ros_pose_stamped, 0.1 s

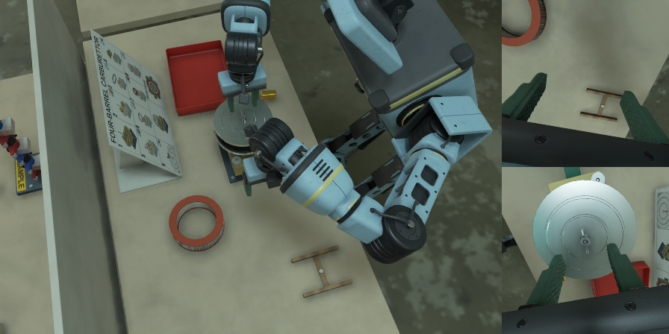R 489 -2 273, 1 0 -100, 100 0 1, 52. L 493 238 255, 0 0 -100, -100 0 0, 90. Base. Camera 664 686 1236, -13 -46 -88, -96 28 -1
right_pose: {position: {x: 0.4893, y: -0.0016, z: 0.2731}, orientation: {x: 0.706, y: 0.708, z: 0.004, w: 0.005}}
right_gripper: {position: 0.0517}
left_pose: {position: {x: 0.4935, y: 0.2377, z: 0.2553}, orientation: {x: 0.706, y: -0.708, z: 0.000, w: 0.000}}
left_gripper: {position: 0.0900}
base: {forward: 0.0000, left: 0.0000, turn_left: 0.000}

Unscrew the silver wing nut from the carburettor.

right_pose: {position: {x: 0.4894, y: -0.0016, z: 0.2722}, orientation: {x: 0.771, y: 0.637, z: 0.004, w: 0.005}}
left_pose: {position: {x: 0.4933, y: 0.2375, z: 0.2552}, orientation: {x: 0.706, y: -0.708, z: 0.000, w: 0.000}}
base: {forward: 0.0001, left: -0.0001, turn_left: 0.000}
